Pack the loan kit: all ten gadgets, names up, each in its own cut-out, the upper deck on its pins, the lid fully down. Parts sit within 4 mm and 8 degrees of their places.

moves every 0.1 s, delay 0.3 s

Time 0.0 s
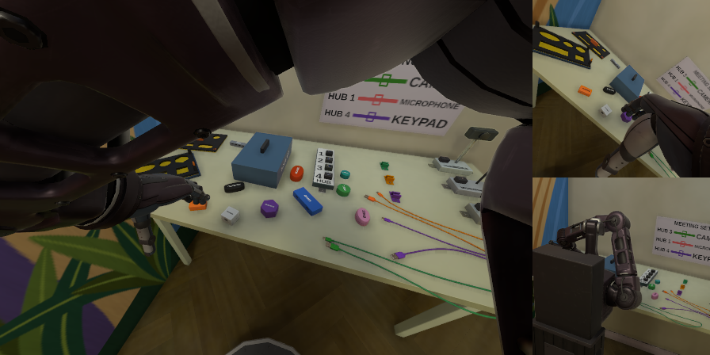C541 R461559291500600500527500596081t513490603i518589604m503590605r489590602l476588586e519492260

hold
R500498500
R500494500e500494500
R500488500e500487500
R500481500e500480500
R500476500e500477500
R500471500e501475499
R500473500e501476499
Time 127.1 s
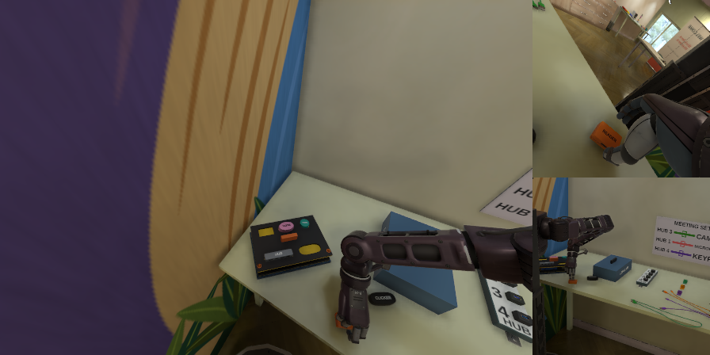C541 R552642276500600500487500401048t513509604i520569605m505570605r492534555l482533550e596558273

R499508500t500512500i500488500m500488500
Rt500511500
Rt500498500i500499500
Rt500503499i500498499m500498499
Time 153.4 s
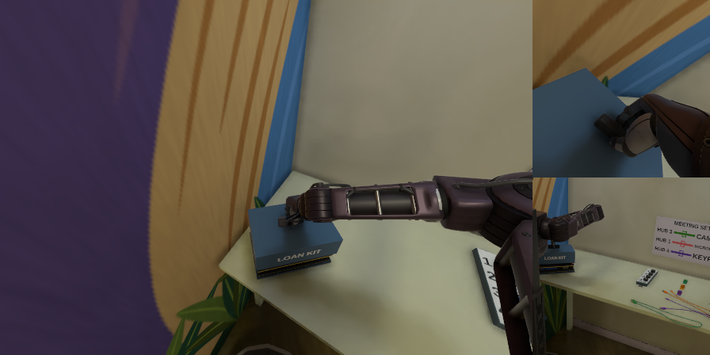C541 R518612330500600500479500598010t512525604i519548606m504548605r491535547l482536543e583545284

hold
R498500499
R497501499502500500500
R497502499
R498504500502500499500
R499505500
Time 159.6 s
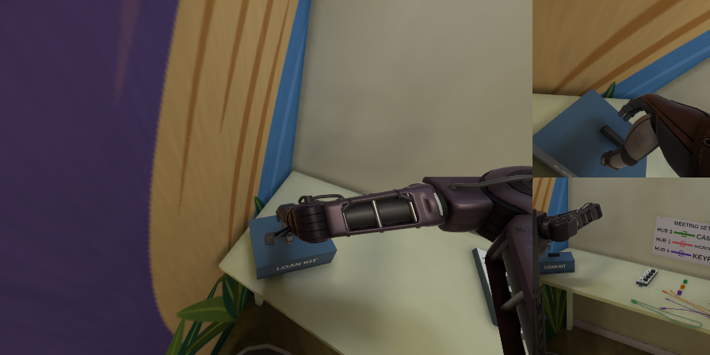C541 R511609319500600503479497598060t513503604i520575605m505576605r492534555l482532550e580544285

done
